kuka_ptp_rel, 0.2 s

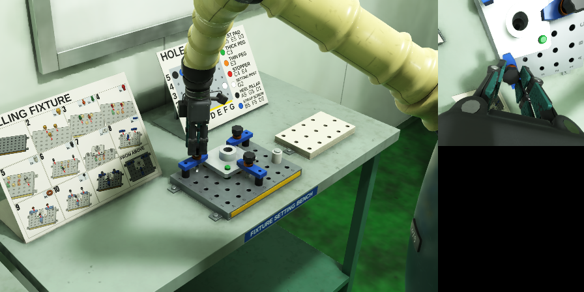R joints 124 -7 -43 109 61 -45 90, 643 -517 110, 1 0 -100, -27 96 0, 29. Torso joints 700. Camera 488 776 913, 6 -85 -53, -100 -9 3

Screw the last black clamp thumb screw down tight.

PTP_REL {A1 -2.54, A2 -2.51, A3 -3.19, A4 0.03, A5 4.07, A6 -3.43, A7 19.39}
GRIP(0.4)
